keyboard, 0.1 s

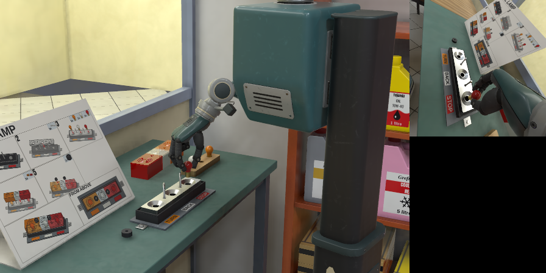R -46 547 1458, 1 100 1, -93 1 -37, 16, tips 15 31 124, 24 62 126, 6 62 125, -10 42 56, -22 41 51. Base. Camera 636, 0 30 95, 100 0 0

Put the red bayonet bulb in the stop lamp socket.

> x15
